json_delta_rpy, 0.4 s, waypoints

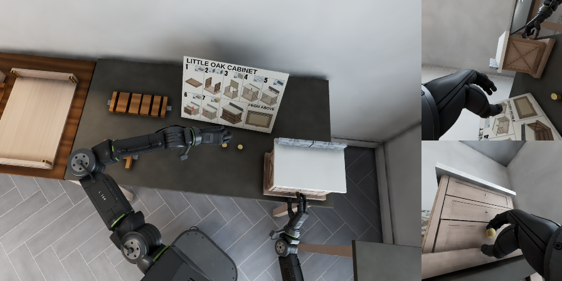R 562 -87 926, 69 70 -17, 53 -33 78, 35, tips 13 19 104, 23 63 105, 7 70 107, -9 34 55, -18 33 50. L 516 271 1122, 71 0 -71, -36 86 -36, 28, tips 13 -19 104, 20 -59 105, 5 -60 106, -8 -34 55, -18 -33 50. Base. Camera 208 67 2087, 25 22 -94, 67 -75 1

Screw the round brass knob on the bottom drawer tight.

{"right": {"position": {"x": 9.3, "y": -3.8, "z": 9.0}, "rotation": {"roll": 15.5, "pitch": 2.0, "yaw": -8.8}, "grip": 0.32, "thumb": {"thumb_x": -0.8, "thumb_y": -0.7, "thumb_z": 0.0}, "index": {"index_x": -3.4, "index_y": -5.9, "index_z": -0.7}, "middle": {"middle_x": -1.4, "middle_y": -10.9, "middle_z": -1.0}, "ring": {"ring_x": 0.0, "ring_y": 0.1, "ring_z": 0.1}, "little": {"little_x": 0.2, "little_y": 0.0, "little_z": 0.0}}, "left": {"position": {"x": 4.0, "y": -3.2, "z": -1.2}, "rotation": {"roll": 0.1, "pitch": 0.2, "yaw": 0.0}, "thumb": {"thumb_x": 0.1, "thumb_y": 0.6, "thumb_z": 0.0}, "middle": {"middle_x": 0.0, "middle_y": -0.8, "middle_z": 0.0}, "ring": {"ring_x": 0.0, "ring_y": -0.7, "ring_z": -0.2}, "little": {"little_x": 0.7, "little_y": -0.1, "little_z": -0.6}}, "base": {"forward": 0.1, "left": -0.2, "turn_left": -0.1}}
